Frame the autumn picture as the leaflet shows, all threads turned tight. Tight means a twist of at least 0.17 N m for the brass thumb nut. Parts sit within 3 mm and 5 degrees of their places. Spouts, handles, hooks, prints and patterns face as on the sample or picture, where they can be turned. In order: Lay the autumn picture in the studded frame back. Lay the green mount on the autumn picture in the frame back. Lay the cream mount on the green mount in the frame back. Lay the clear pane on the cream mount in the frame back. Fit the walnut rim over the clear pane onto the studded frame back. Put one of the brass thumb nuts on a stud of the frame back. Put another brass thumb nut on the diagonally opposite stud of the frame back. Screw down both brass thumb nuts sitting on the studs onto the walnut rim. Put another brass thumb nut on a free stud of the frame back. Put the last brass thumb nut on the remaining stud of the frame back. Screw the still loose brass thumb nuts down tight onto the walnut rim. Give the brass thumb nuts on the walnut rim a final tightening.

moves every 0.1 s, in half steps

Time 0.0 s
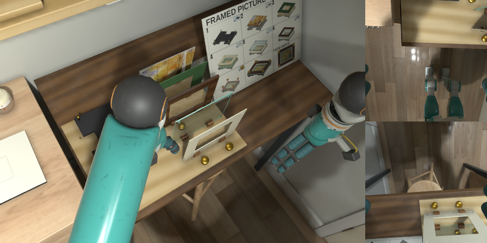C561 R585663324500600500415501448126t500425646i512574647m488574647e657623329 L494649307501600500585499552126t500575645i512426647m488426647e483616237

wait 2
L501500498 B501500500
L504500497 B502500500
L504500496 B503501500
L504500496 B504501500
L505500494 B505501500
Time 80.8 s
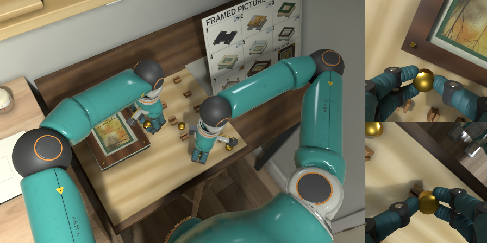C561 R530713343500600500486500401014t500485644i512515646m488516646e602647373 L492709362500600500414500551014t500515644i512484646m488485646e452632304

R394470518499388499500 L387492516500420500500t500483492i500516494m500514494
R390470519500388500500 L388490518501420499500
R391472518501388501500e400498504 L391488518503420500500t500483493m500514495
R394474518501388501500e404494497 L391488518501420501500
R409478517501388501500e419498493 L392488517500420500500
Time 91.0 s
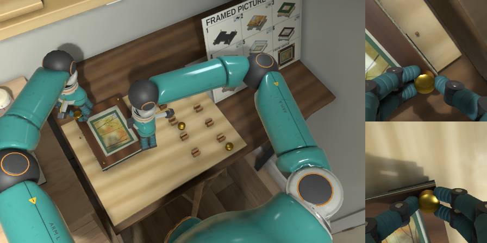C561 R492715352500600500526500403015t500484645i512516646m488516646e564655374 L442716371500600500403500526015t500517645i512486646m488484646e436642298

R503498500500620500500m500493498e500496500 L501500501497620500500t500492498i500504499m500507498
R503498500500620500500t500509497m500494498 L501500501499620501500t500492497
R503498500500620500500 L503500500500620500500
R503498500500620500500t500508497i500495498 L503500500499620499500
R501500499500620500500e500498500 L503500500497620500500
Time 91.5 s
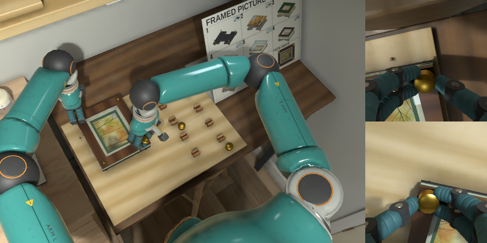C561 R492715352500600500425500434015t500484646i512517646m488516646e565656374 L442716372500600500480500598016t500518645i512486646m488485647e436645298

R501498499500620500500m500495498 L504500499497620500500t500490496i500505498m500508497
R501498499500620500500t500507497 L504500499499620499500
R501498499500620500500 L504500499499620499500
R500498497500620500500e500496500 L503500497499620501500
R500498497500620500500t500509497i500494498m500494498 L503500497499620501500
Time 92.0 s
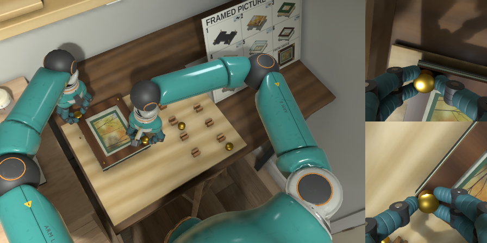C561 R493716352500600500407500538015t500484645i512516646m488516646e565656374 L442716372500600500579500561015t500517645i512485646m488485646e435647298

R499498499500620500500t500510496m500493498 L501500496499620499500
R497500497500618500500 L501500496499618499500
R497498497500620500500i500494498e499498499 L501500496497620500500e499498499
R497498497500620500500 L500500497497620500500
R499498499500620500500 L500500497497620500500
